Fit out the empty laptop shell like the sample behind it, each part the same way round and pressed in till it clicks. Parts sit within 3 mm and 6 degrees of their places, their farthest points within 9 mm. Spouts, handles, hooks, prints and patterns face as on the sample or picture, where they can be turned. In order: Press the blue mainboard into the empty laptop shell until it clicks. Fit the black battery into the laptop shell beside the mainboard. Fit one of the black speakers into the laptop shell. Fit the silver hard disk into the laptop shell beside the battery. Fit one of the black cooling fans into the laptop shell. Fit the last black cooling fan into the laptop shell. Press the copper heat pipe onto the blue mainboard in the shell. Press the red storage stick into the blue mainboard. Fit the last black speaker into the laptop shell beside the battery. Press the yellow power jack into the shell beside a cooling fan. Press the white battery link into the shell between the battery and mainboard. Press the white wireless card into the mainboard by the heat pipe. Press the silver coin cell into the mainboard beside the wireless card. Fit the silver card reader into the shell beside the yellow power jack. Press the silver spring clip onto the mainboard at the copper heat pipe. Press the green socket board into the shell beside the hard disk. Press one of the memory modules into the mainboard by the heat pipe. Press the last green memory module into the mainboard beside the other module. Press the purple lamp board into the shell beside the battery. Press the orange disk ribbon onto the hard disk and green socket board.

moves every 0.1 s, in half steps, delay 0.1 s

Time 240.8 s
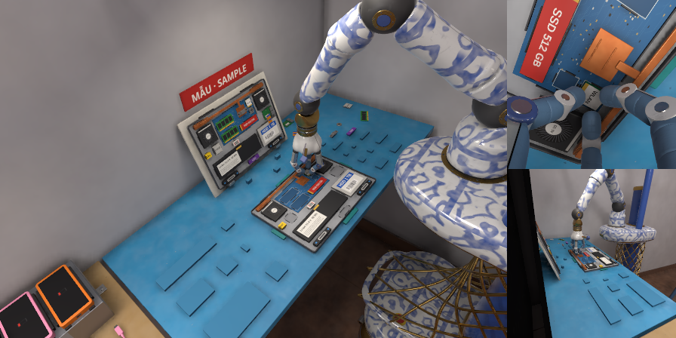C542 R522687448501600499426501568015t500486647i514508647m486508647e557557419

Rt500505500i496497500m504497500
Rt500505500i495498500m504497500
Rt500505500i495498500m504497500
Rt500505500i495497500m505498500
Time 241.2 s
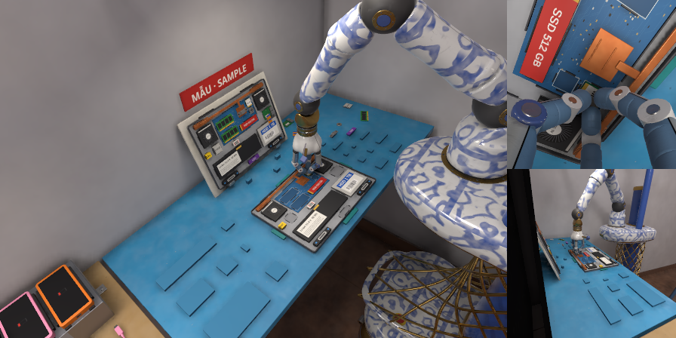C542 R522687448501600499426501568004t500492647i509505647m490505647e557557419

Ri495497500m505498500
Rt500503499i497498499m503498499
Rt500506497i494496496m506496496
R499500501i494496496m506496496
Ri494496496
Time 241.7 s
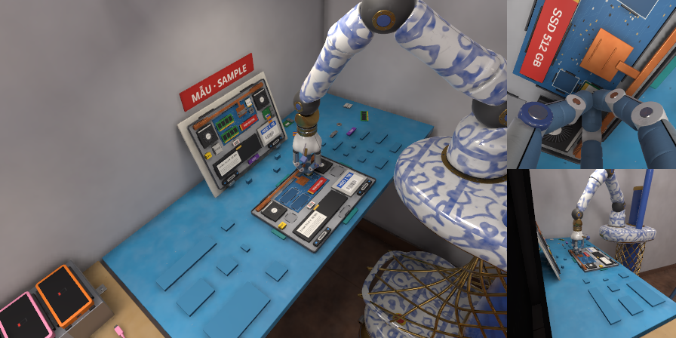C542 R522687448501600499426501568000t500494647i507504647m493504647e557557419

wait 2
R500502500i494496497
R499506501
R499510501t500505497
R500514500
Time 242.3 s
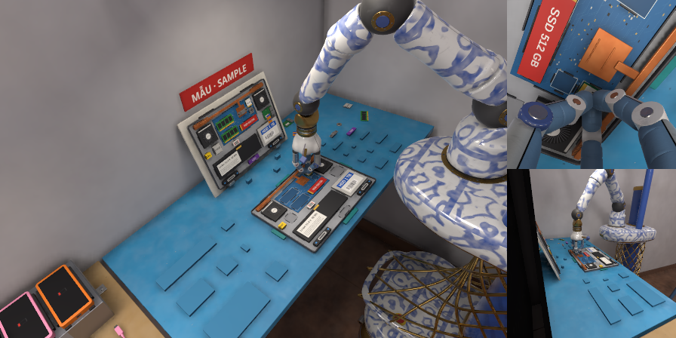C542 R522688449501600499426501568000t500494647i507504647m493504647e557558419

R501520501i494496496
R501524501t500506498m507496497
R503528500i493496497
R500530500t500506498
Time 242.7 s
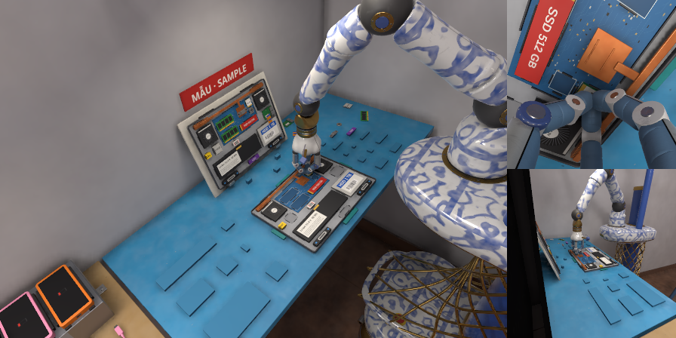C542 R522688449500600499426501568000t500494647i507504647m493504647e556558419

R500528500
R500520500
R500512500m506496497
R501502501t500502499i497498498m503498498
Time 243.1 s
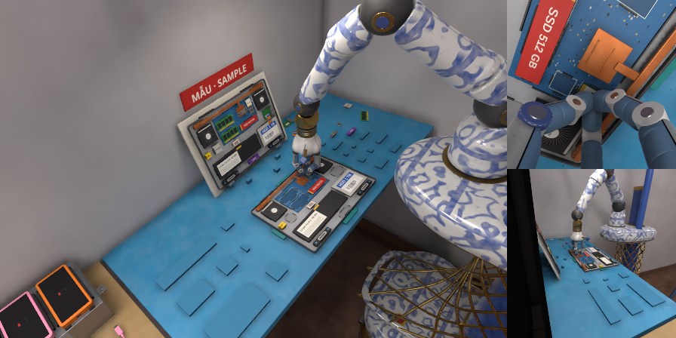C542 R522688449500600499426501568000t500494647i506504647m493504647e556558419

R501494501t500495499i503501499m497501499
R501492501t500490499i507504499m493504499
R501494499i507504500m493504500
Rt500494500
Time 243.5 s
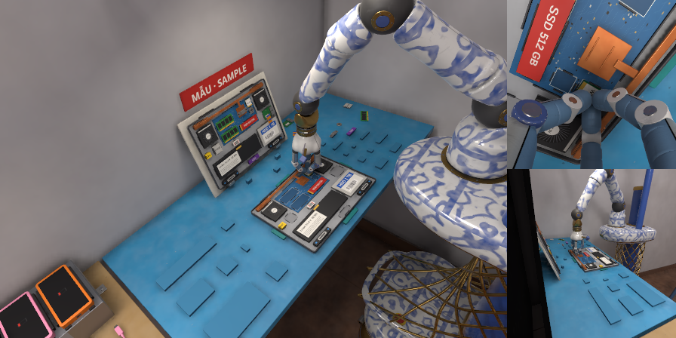C542 R522687449501600499426501568005t500490646i509505646m491505646e557558419

hold
hold
R500494500
R500488503t500498500i502501500m498501500
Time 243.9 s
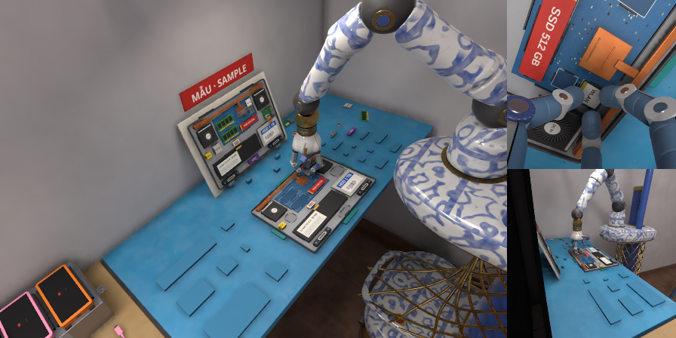C542 R522687449501600499426501568017t500484646i514508647m486508647e557557419

R507482510500498500500
R512480522
R522486539500496500500
R531492555500494500500
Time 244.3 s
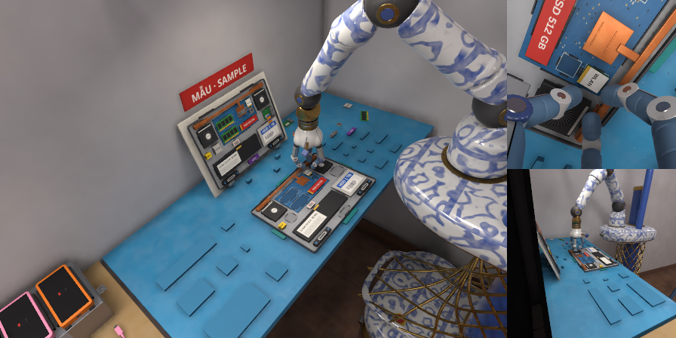C542 R524683452501600499425501567020t500482646i516509647m484509647e559555420

R542492573500494500500
R548492586500494500500
R553494590500494500500
R553496590500496500500
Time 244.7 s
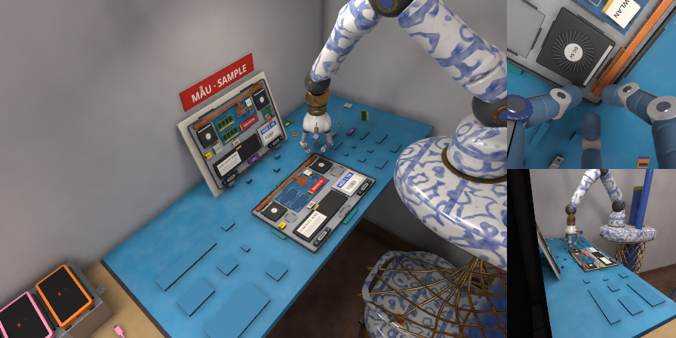C542 R533681469500600499422501563021t500482646i516509647m484509647e563554430

R551498589501496499500
R551500589501494499500e518512549
R551502592500494500500e520516552
R553504590500494500500
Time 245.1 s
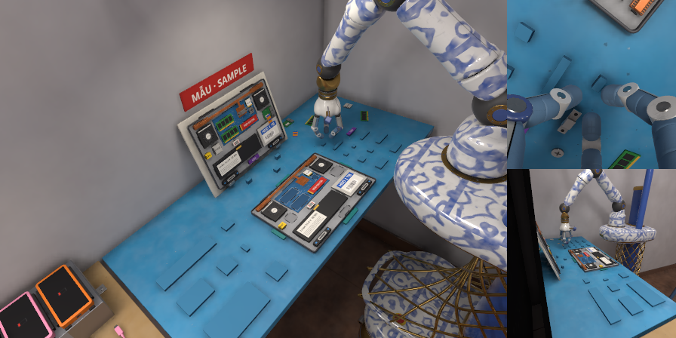C542 R544681488501600499420501560021t500482646i516509647m484509647e569555442

R553506590501494501500
R550506587503494500500
R542506576501496499500
R534506558500496500500
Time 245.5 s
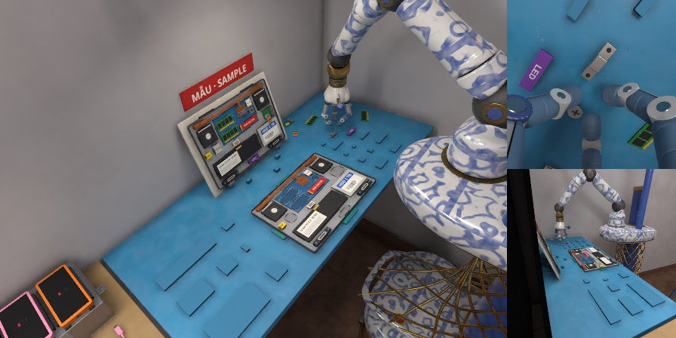C542 R555682508500600499417501556021t500482646i516509647m484509647e574560454

R524506541501496501500
R516506526
R506502513501498499500
hold
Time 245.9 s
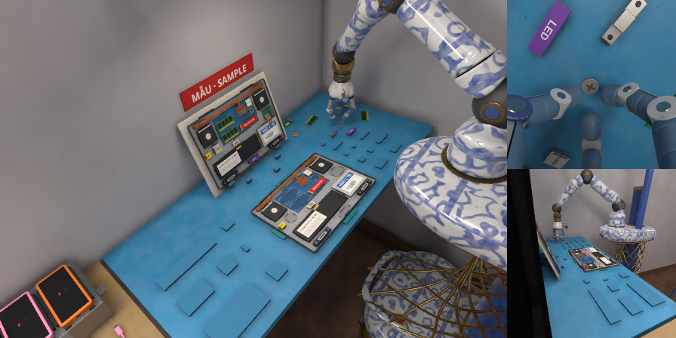C542 R560684516500600499416501554021t500482646i516509647m484509647e578564461

hold
hold
hold
R500510500
R500520500
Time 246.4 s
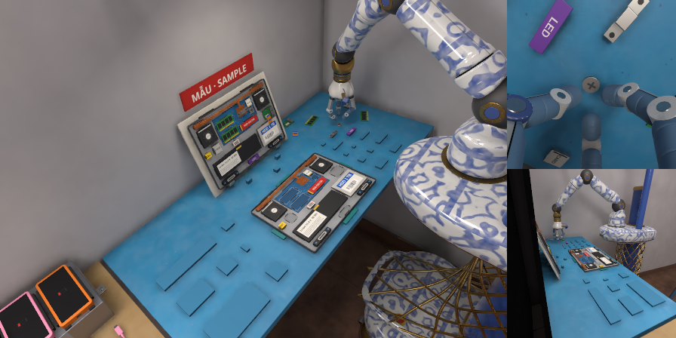C542 R560684516501600499416501554021t500482646i516509647m484509647e578564461

R500526500
R500524500
R500522500
R499516499
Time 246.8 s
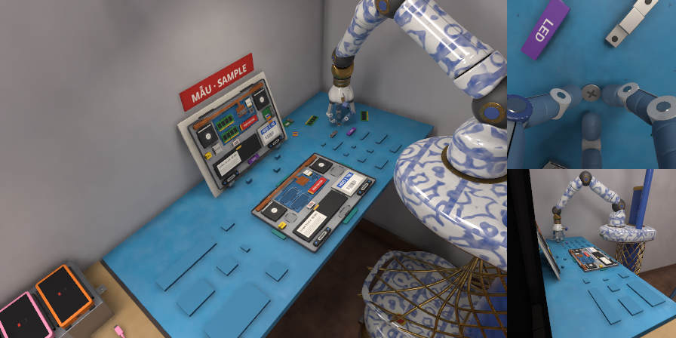C542 R560689516501600499416501554021t500482646i516509647m484509647e577567463

R499510499
R500506500
hold
hold
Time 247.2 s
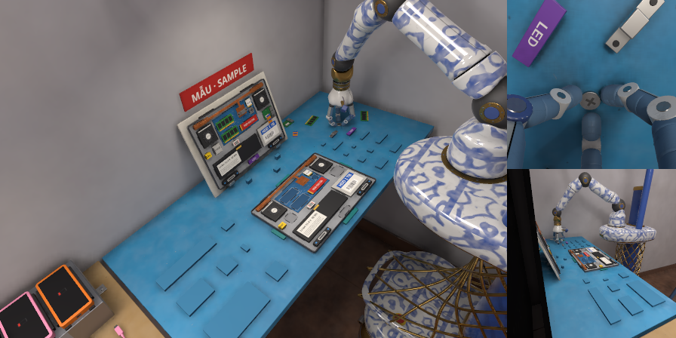C542 R560691516501600499416501554021t500482646i516509647m484509647e576569464

Rt500502500i497498500m503498500
Rt500505500i495497500m505497500
hold
Rt500505500i495497500m505497500
Rt500505500i495497500m505497500
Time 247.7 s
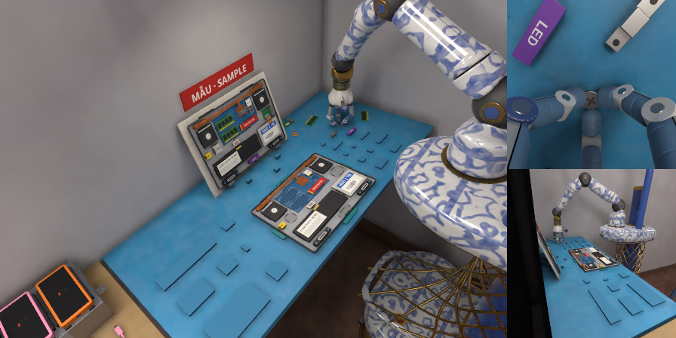C542 R560691516500600499416501554012t500486646i512507647m488507647e576569464

Rt500505500i497499500m501500500
Rt500505500i500500499m500500499
Rt500505500
Rt500501500i497498499m503498499
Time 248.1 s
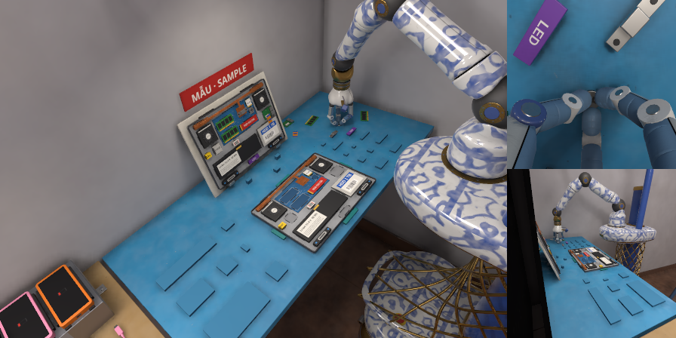C542 R560691516501600500416501554006t500492647i511506647m489507647e576568464

Rt500502498i492496497m507496497
Rt500503497i490495496m509495496
hold
R501504499
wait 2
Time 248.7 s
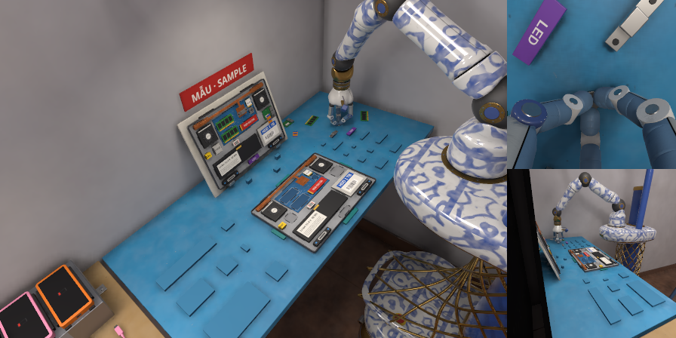C542 R560691516500600500416501554005t500493646i510505647m488505647e577568464

R501498499
R500492497
R495482488500502500500
R488474475
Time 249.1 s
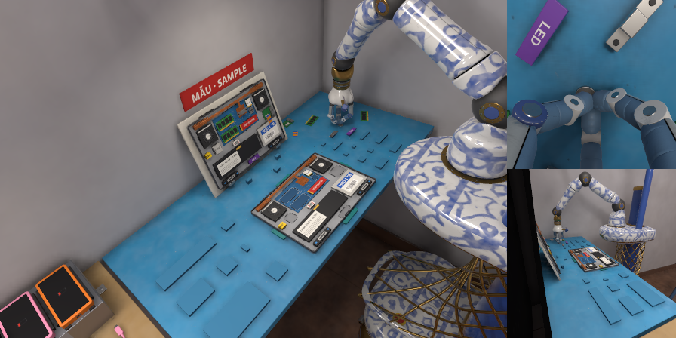C542 R560690515501600499416501554000t500494645i507504646m492504646e577568463

R481470458500504500500t500501502i497498501m503499501
R474468442500506500500
R465470423500506500500t500502501m504498500
R460476409t500503499i494497497m505497498
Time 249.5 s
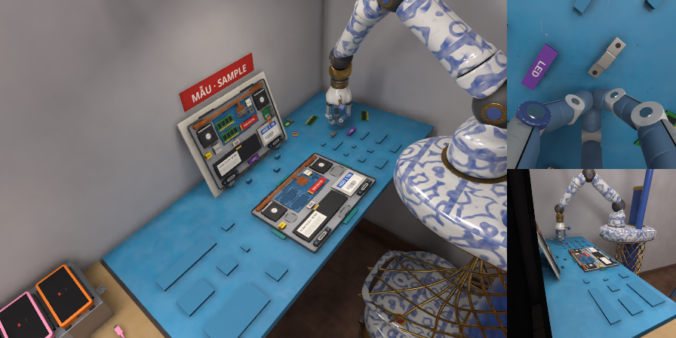C542 R555683505500600500418500557000t500493647i507504648m492504648e575561456

R460484409499504499500t500505497i492495495m507496496e476472438
R474494445497504500500e482488462
Rt500505498
R501500501
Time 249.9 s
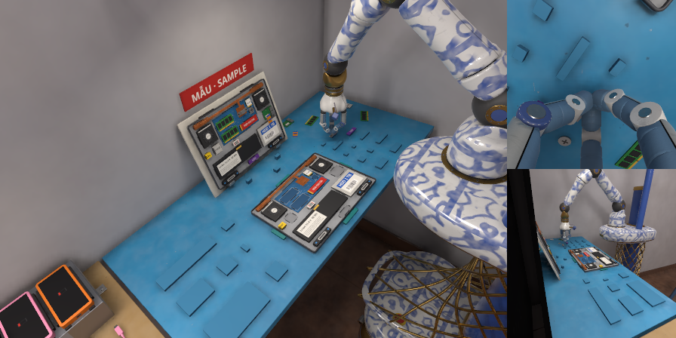C542 R548681490500600500419501559000t500494647i506504648m493504647e571555444

hold
Rt500504497i493496496
R501500504500502500500t500503498i494497497m505497497
R506502513500504500500t500497499i499500498m500500498
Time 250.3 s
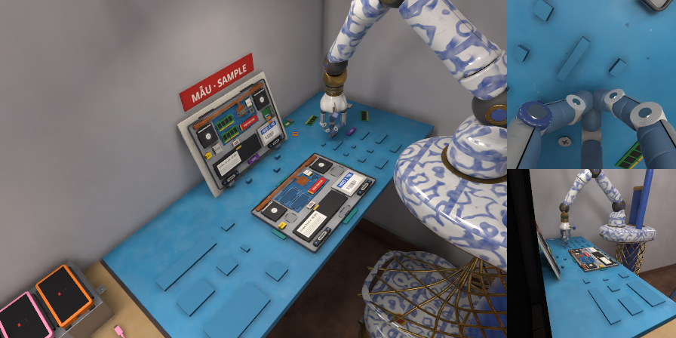C542 R548681490500600499419501559000t500494647i507504648m493504647e571555445

R513504523500508500500t500490500i507504499m494504499
R521504538500512500500t500488500i510506499m491506500
R529506555500516500500m492505500
R535508568500516500500
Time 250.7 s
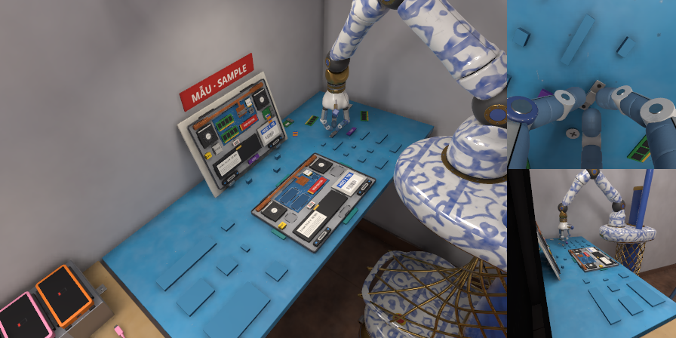C542 R552681497501600499424501565015t500484647i513508647m487508647e572556448

R538508574500516500500t500499500i502501500
R534506564501516501500
R526506546501516501500
R517504533501512499500
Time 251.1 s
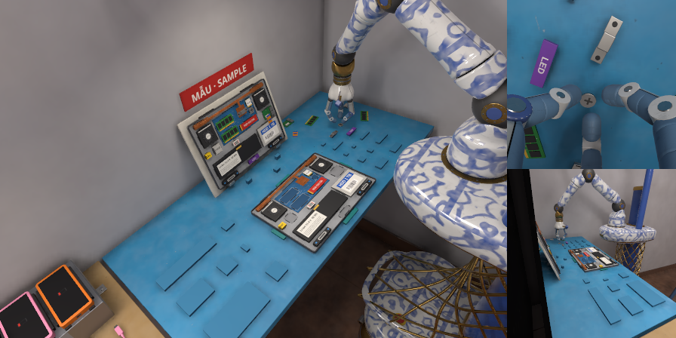C542 R559683511500600499433501574022t500481647i516510647m484510646e575561456

R510504520501506499500
hold
hold
R500500500
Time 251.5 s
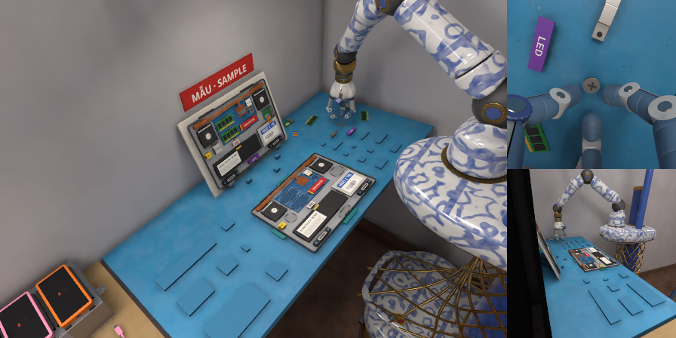C542 R561684515500600499436501577022t500481647i516510647m484510646e576564459

hold
R500504500
R500512500
R500520500
R500526500499500501500
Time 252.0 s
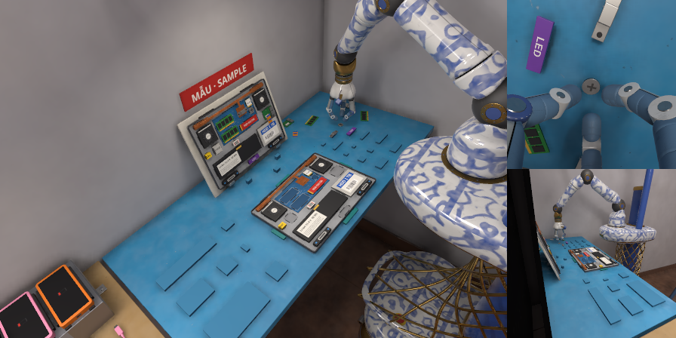C542 R561685515500600500436501577022t500481647i516510647m484510646e575564460

R500524500
R500520500
R497514500
R500508500
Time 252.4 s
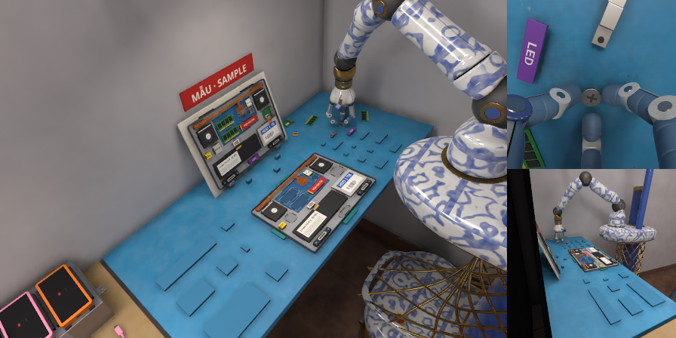C542 R561690515500600499436501577022t500481647i516510647m484510646e575568462

R500506500
hold
R500502500
Rt500502500i499499500m501499500
